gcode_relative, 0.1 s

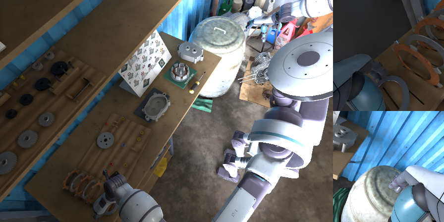R 299 -653 151, 0 0 -100, 94 -35 0, 119, tips 21 -14 152, 30 130 154, 6 130 155. L 666 718 33, 0 0 -100, -30 -95 0, 100, tips 21 3 153, 34 -118 155, 9 -115 154. Base. Camera 327 560 1185, 23 -37 -90, -89 -45 -5

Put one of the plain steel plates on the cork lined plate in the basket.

T2 G91 G1 X-0.1 Y0.0 Z2.4 A0.0 B0.0 C0.0 S83.3
T2 M100 (index) 0.0 1.4 0.0
T2 M100 (middle) 0.0 1.3 0.0
